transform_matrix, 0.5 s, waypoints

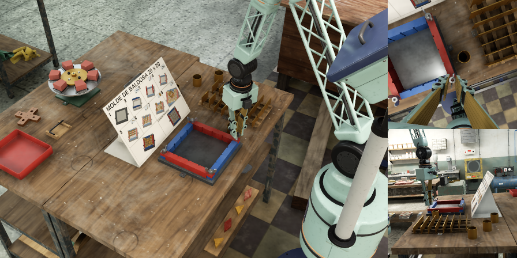R 529 -107 98, 0 0 -100, -47 -88 0, 20. Base. Camera -54 1171 1403, 39 -62 -68, -85 -53 0
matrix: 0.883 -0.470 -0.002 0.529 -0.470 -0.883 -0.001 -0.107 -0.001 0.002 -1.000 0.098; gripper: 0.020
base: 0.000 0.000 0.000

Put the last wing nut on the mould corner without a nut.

matrix: 0.878 -0.478 -0.004 0.528 -0.478 -0.878 0.001 -0.106 -0.004 0.001 -1.000 0.086; gripper: 0.009
base: 0.000 -0.001 0.000
